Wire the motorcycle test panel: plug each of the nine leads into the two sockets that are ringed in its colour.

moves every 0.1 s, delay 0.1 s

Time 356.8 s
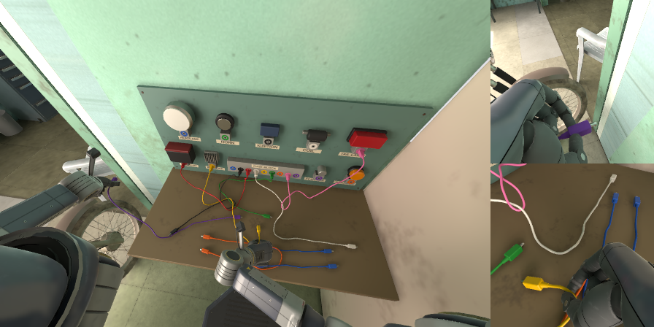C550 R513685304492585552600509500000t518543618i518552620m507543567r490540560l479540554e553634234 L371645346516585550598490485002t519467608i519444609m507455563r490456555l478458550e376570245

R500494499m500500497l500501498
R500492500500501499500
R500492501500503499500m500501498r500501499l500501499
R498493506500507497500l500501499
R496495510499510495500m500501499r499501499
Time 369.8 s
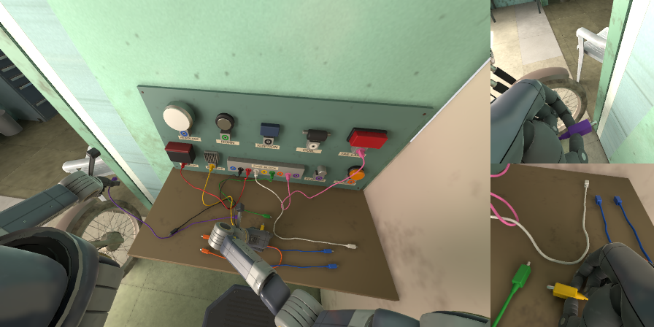C550 R518690316520586548594497467001t517534605i519557608m507544573r490540564l479539559e532630246 L371645346516585550598490485002t520467608i518445609m507455563r490456555l478458550e376570245

Ri507473477m500500497r500500497l501500497
Rm500500497l501500498
Rt504528480i507472477m500500497r500500497l500500498
Rm500500497l500500498
hold
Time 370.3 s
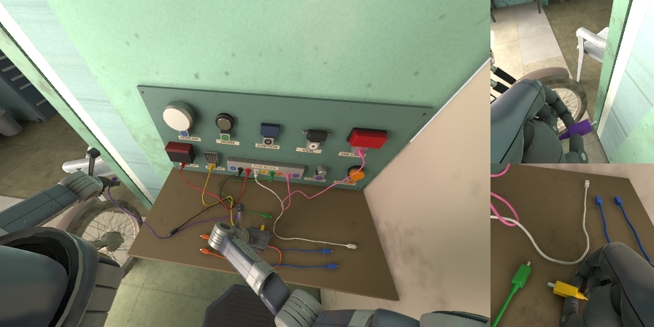C550 R518690316519586548594497467000t518536605i519557608m507544568r490540561l479540555e532630246 L371645346516585550598490486002t520467608i518445609m507455563r490456555l478458550e376570245

Rt505528479i507471476m500500497r500501497l500501498
Rt504525482i506473479m500500497l500501498
Rt504522486i506476483l500501498
Rt503518489i504479486m500500497r500501498l500501498
Rt503515492i504482489m500501498l500501498
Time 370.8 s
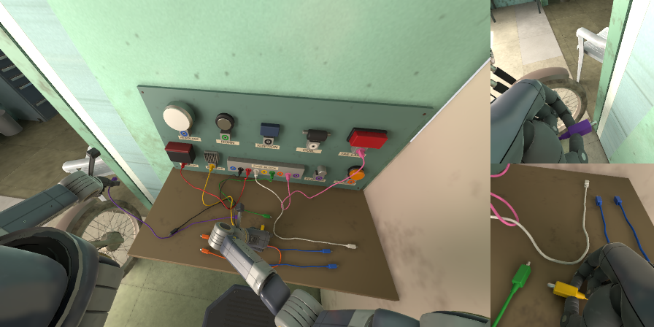C550 R518690316520586548594497467000t517536606i519557608m507544564r490541557l478541552e532630246 L371645346516585550598490485002t520467608i518445609m507455563r490456555l478458550e376570245

Rt502517490i504480487r500501499
Rt503520488i505478485r500502500
Rt504523485i506476482
R501499499t505527481i507473477m500500501
R501497499t505529479i508471475
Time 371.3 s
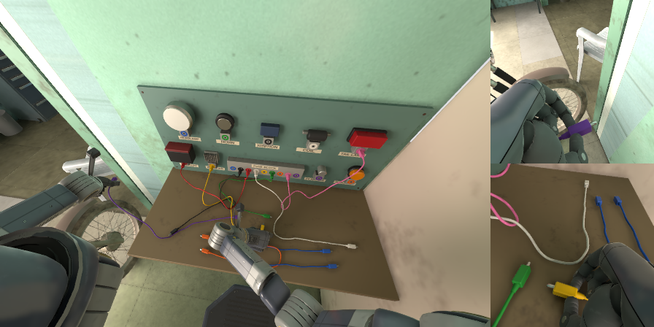C550 R518690316520586548594497466001t517535606i518556609m507545562r490543556l478542550e532630246 L371645346516585550598490485002t520467608i518445609m507455563r490456555l478458550e376570245

R501492499t504527480i507472476
R501486500501499502500t504524484i506475480m500501499r499501499
R501479503502499505500t503520488i505478485m500501498r499501498l500501499
R502471506503500509500t502516491i504481488
R503466509504500513500t502514492i503483489r500500499
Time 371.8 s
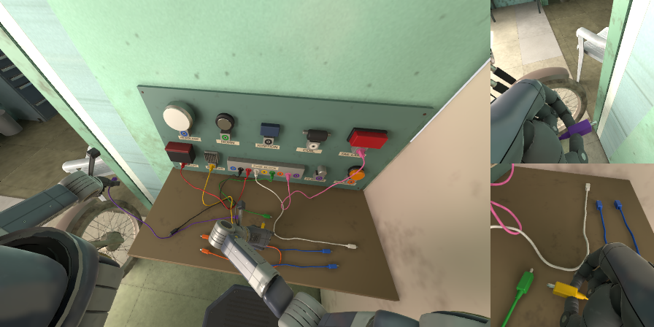C550 R518684317516586549595501467001t517535606i518557609m507546562r490544555l478542550e534631244 L371645346516585550598490485002t520467608i518445609m507455563r490456555l478458550e377570245

R503464513506499517500m500500501l501500501
R503466518507499520500t503517490i504480487r500500501l501499501
R503469522508500521500t503520488i504478484
R502474527508501521500t504523485i505476481
R503480531508501522500t504526482i506474478m500499501
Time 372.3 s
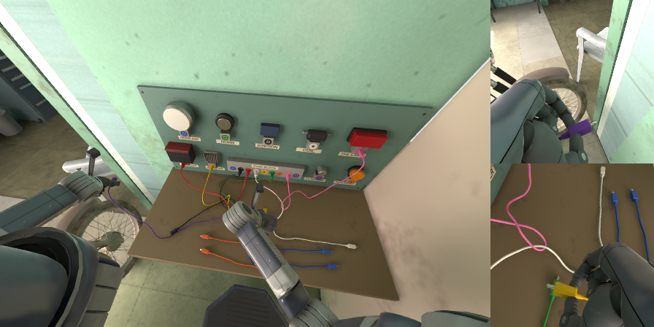C550 R518666326488581558589535470001t517535606i519556609m507546562r490544555l478542550e540633242 L371645346516585550598490485002t520467608i518445609m507455563r490456555l478458550e376570245

R502485533508500522500t505528480i507472476 Lt499483490
R502488534507499521500t505529478i507471474e492497509
R502492534504496520500
R502496533502492518500
R503500533501489517500
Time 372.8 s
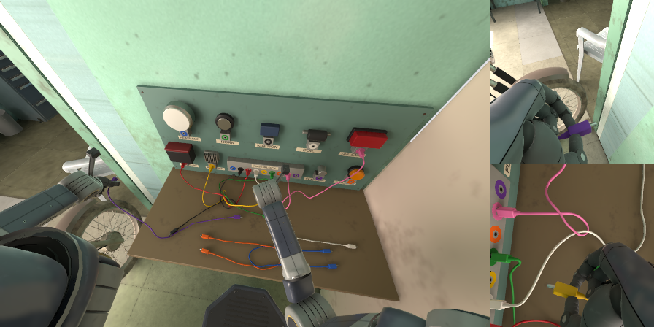C550 R517658345458563566568569477000t517536606i519557609m507545563r490544555l478542550e537631246 L371645346516585550598490485002t519467608i518444609m507455563r490456555l478458550e376570245

R503504531500487516500
R503508527499487513500
R502511522499490509500
R502513515500494506500
R501514508500497503500
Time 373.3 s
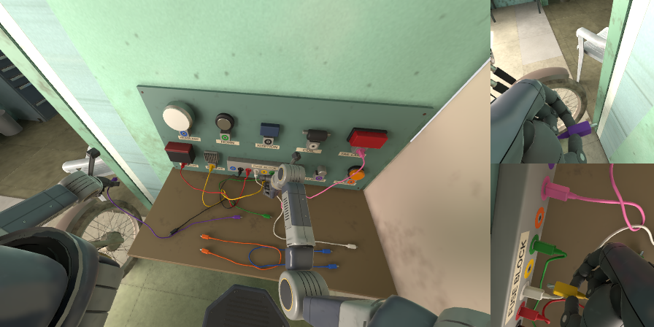C550 R517660361431549554551585489000t517536606i519557609m507545563r490544555l478542550e534627259 L371645346516585550598490485002t518467608i518444610m507455563r490456555l478458550e376570244

R501512503500498501500t505526480i507471475
R501508501t504523484i506474479m500501499r500500499
R501505500t503520487i505477483m500501498r500501498l500501499
R501502500500501500500t503516491i504480488
Rt503514492i504482489r500500499
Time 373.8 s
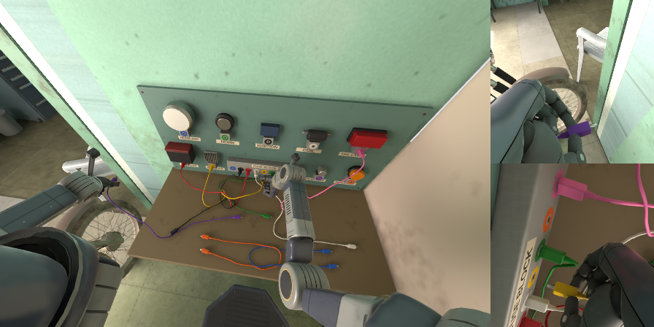C550 R517666364428546551549587491001t517536606i519557609m507546562r490544555l478542550e535626262 L371645346516585550598490486002t518467608i518444610m507455563r490456555l478458550e376570244

Rm500500501r500500501l500500501
R501499498
hold
hold
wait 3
R502499503501501500500
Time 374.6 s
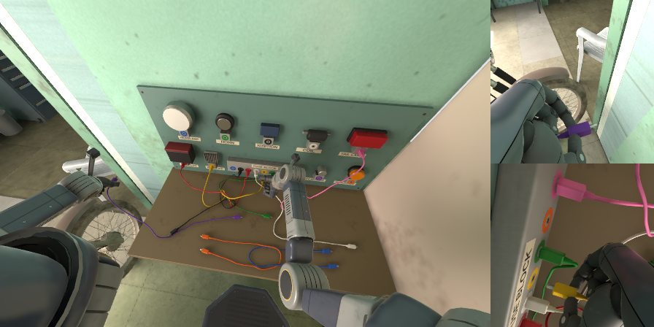C550 R517666364428547552549587490001t517534606i518556609m507546562r490544555l477543550e534626261 L371645346516585550598490486002t517467608i518444610m507455563r490456555l478458550e376570244

R503499506501502500500
R504499508501503500500
R504499508
R503499507500501500500
R502499506499501500500
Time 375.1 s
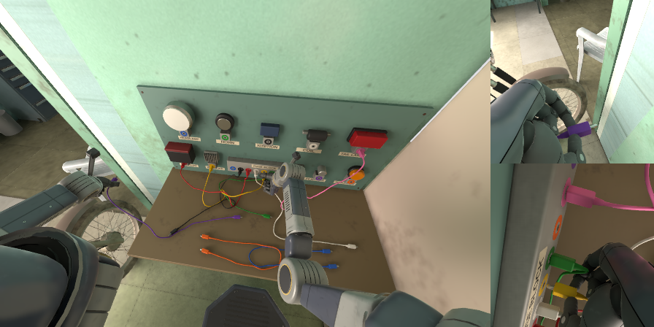C550 R519666368430546555549587489001t517534606i518556609m507546562r490544555l477543550e534625264 L371645346516585550598490486002t517467608i518444610m507455563r490456555l478458550e376570244

R501499504498502500500
R502498504498502500500t502517491i504481488m500499501r500499500l501499501
R502498503498501501500t503520489i505479485
R502498503t504523486i506476482
Rt505525484i506474479
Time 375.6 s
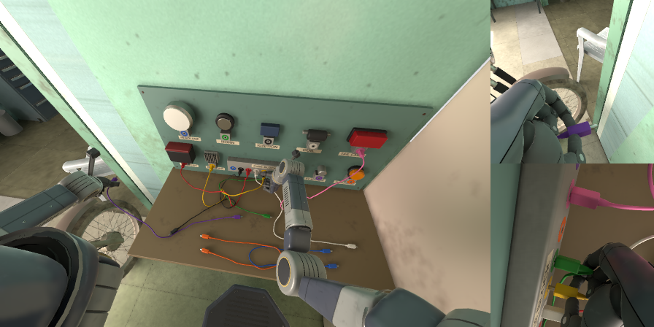C550 R519666370431548554548586485001t516535606i518556610m507545563r490543556l478542551e534623268 L371645346516585550598490486002t517467608i518444610m507455563r490456555l478458550e377570245

Rt506527481i507472476
Rt507529478i508470473
Lt503483491
R502498502500501500500i508470473
R503498504498502500500
R503498507496503501500
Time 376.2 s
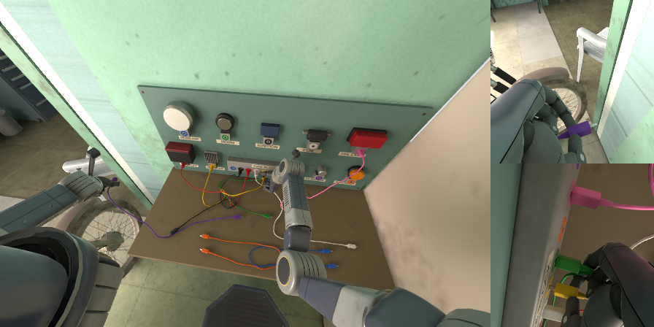C550 R519666370431548554548586485000t516536606i518557609m507545563r490543556l478542551e533623268 L371645346516585550598490485002t518467608i518444610m507455563r490456555l478458550e377570245

R504497510495504501500
R505497512496503501500
R506497514498502500500
R506497514
hold
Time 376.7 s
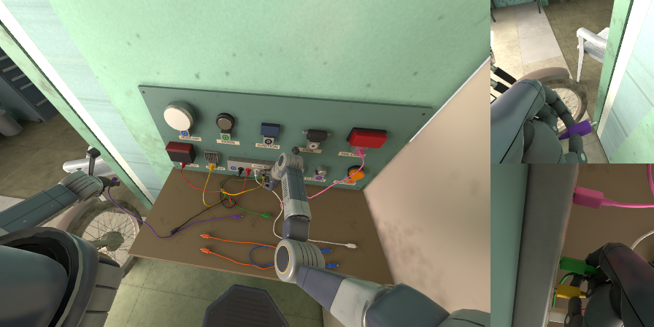C550 R519666373433552553547585476000t513537605i518558609m507545563r490543556l478542551e533619275 L371644346516585550598490485002t519467608i518445609m507455563r490456555l478458550e377570246

hold
R505498508
R504498506
hold
R504498506
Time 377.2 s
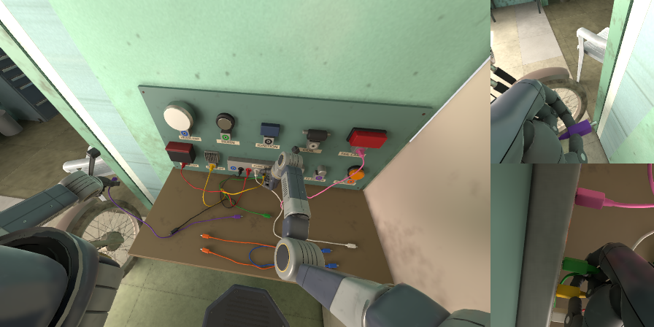C550 R519666373433552553547585476000t513537605i518558609m507545563r490543556l478542551e533619275 L371645346516585550598490485002t519467608i518445609m507455563r490456555l478458550e377570246

hold
hold
hold
R501500500500500500500
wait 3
R501499499
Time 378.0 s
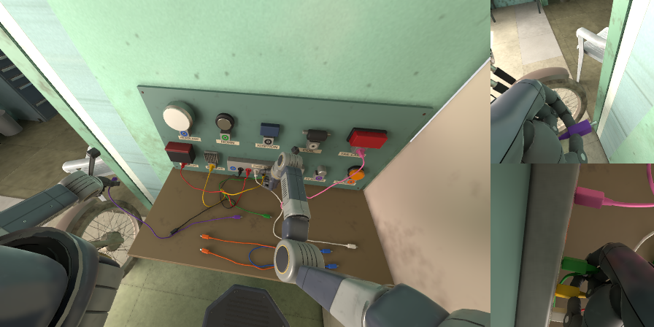C550 R519666372433552553547585475000t514537605i518558609m507545563r490543556l478542551e532619273 L371645346516585550598490485002t519467608i518445609m507455563r490456555l478458550e376570245

hold
hold
hold
R501499499
hold
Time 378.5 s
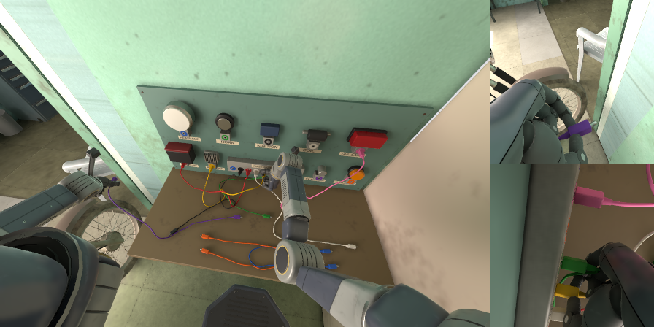C550 R519666371433552553547585476000t515537605i518558609m507545563r490543556l478542551e532620273 L371645346516585550598490485002t519467608i518445609m507455563r490456555l478458550e376570245

hold
hold
Rt507528479i507471475 L505499494
Rt506521487i506477482m500500502r500499502l500499501 L510499488500500501500
R503499500t503504498i501497495m500499507r500498506l501497503 L517499479
R506498501501500501500t502487501i498514498r500498505l501498507 L524499471501501502500e504506476
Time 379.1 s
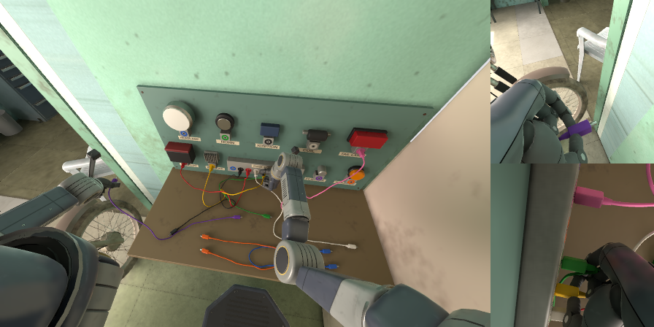C550 R519666371433552553547585476000t515536605i518558609m507545563r490543556l478542551e532620272 L373645343516585550598490486002t519467608i518445609m507455563r490456555l478458550e377571242

R507497495t502483501i498518499m499500507r500498507l501499505 L530500464e504499477
R508497485t502484500i498518499m499500507r500499505l500500503 L535500461500501502500t500481489i504518487r500501500e500481489
R508495477500499500500t500491500i499508500m499500507r500500504l500500502 L539500461500501503500t501478486i505521484e497474499
R510493472501497499500t500497500i500501500m500500503r500500502 L541501463500501503500t502475484i506523482e497483502
R510489469502493498500t499500501m500500499l500500502 L542503467500502502500t503473481i506525479e499498503
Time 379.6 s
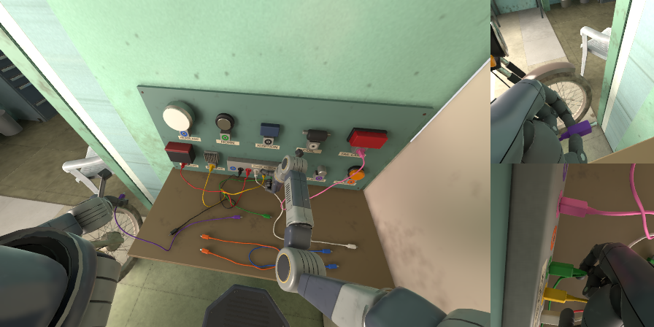C550 R522664366433551553546585476026t517519606i516577607m506544575r490540565l478539558e533623268 L389645325513586550599495484002t519467608i519444609m507455563r490457555l478458550e377566233

R512485467504489497500t500501500 L544505471499503500500t503470478i507527475e500509504
R514484468505485496500 L547507477497506496500t504468475i508529473e500511507
R518484470506482496500 L548508483495509492500e500508510
R522485473506481495500l501500500 L549509490493512488500t503470477i507528474e498502513
R525487474506480495500 L550510496492515486500t502474481i506526478m500499499r499499499l500499500e496497520
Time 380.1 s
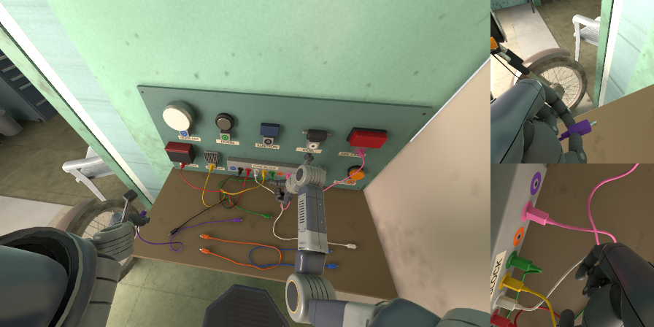C550 R529657350426552542555583494025t516519606i516575607m506544574r490540566l478539559e539630255 L413648312520587546597490476002t519466608i518444610m507455563r490457555l478458550e377569236

R527489475506480495500 L550510500491516484500t502478485i506523482m500499498l500499499e496494528
R529490476507481495500 L550510503491516483500t501480487i505522484e497494534
R530490477507481495500 L550510505491516484500t502476484i506524481m500500499
R531491478506480495500 L550511505491516484500t502474481i506526478m500500501l501500501
R531491479506480495500 L551510505491515484500t503471478i507528475r500500501e505511535
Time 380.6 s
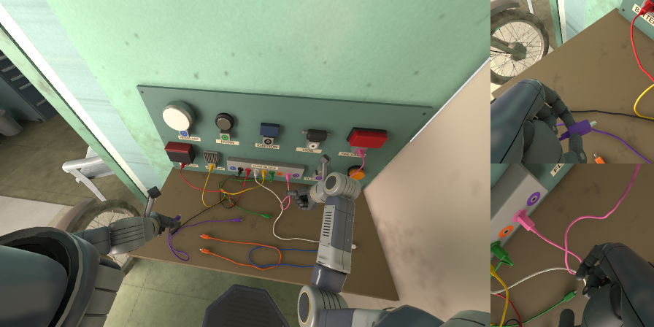C550 R543651336420556520560576525025t517520606i516575607m506544574r490540566l479539559e545632250 L442654311555581521579458454002t519467608i518444610m507454561r489456555l477457550e376568252

R532492479506480495500 L551509504492513485500t503469475i508529472
R532493479506480495500 L552508502492511487500
R533493480507481495500 L552508499493509488500l500501500
R533493481507481495500 L552507496494505490500i508530472e519526533
R533493481507480495500 L552505494495501493500e522533528
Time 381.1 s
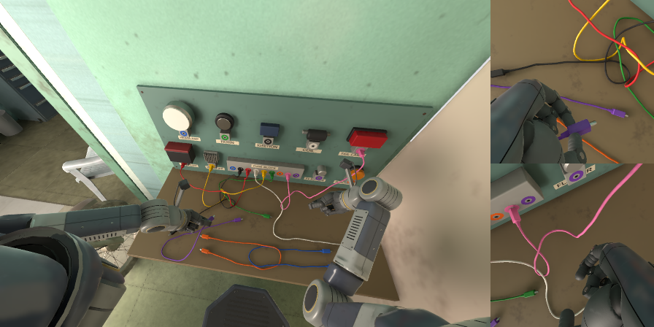C550 R560647324422563498552566554025t517520606i516575607m506544574r490540566l479539559e549632252 L470658312577564494552433447002t519466608i518443609m507454562r490456556l478458551e381576272

R533494481506480494500 L552504492495499495500t503472478i507530474e526539523
R533494483506481494500 L552503491495498495500t502475482i506527478m500500499r500500499l500499499e529540519
R528495486506484495500e524499503 L548501492495498495500t502479486i506524482m500500498r500499498e530535516
R523496488505487497500e533502490 L544501494496498496500t501483489i504520486e530538506
R517498489503490498500e530501487 L545500496496497496500t501485491i504518488m499500500e533540501
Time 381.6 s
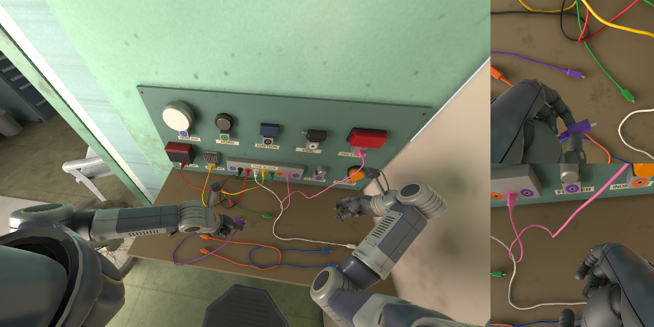C550 R578644315433572481535554577025t517520606i516575607m506544574r490540566l479539559e556631256 L498660309583554489544422455002t519466608i519443610m507454561r490456555l477458550e394596284

R513498492502492498500e521500491 L548500498496497495500t501484490m500500501r500500501e538535505
R507499495e512500495 L550499503496496494500e541529510
R503499498501498499500e505500498 L550499510496494494500t501482489i504519487m500500501r500501501l501501501e542524510
L548498517496491493500t501479487i505521484
R499499499500500500500 L545498523497489492500t502476484i506524481m500501501e543525495
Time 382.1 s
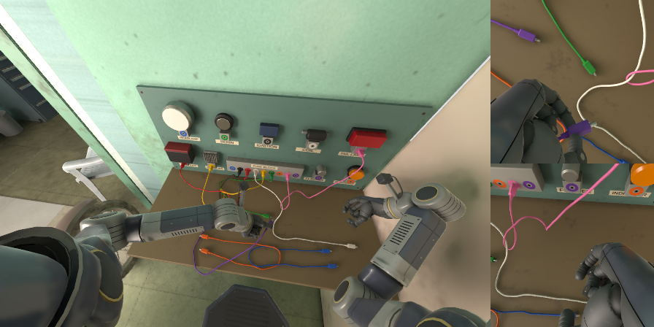C550 R584643311438574475526550582025t517520606i516575607m506544574r490540566l479539559e566631252 L525660310589545491540415465003t519467608i518444609m506454561r490456555l477458550e415613288

L541498528498487492500t502473481i506526478e543525488
L537499533498485491500t503471479i507528476e540518491
L533500538499484491500t504469476i508529473e538512496
L529501542499484492500t504469475i508530473e537508498
L524504544499484492500e534504501
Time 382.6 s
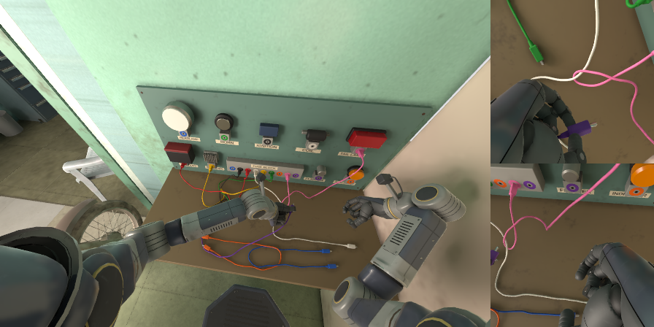C550 R583643311438574475526550582025t517520606i516575607m506544574r490540566l479539559e566631252 L547660327594532511533408478002t518466608i518444609m506455562r490457556l478458550e438624285

L519506545499485492500e530499504
L513507542499487493500e526496507
L509507536500491495500e522495507
R499500499 L505506528500494496500e517496506
L502504518
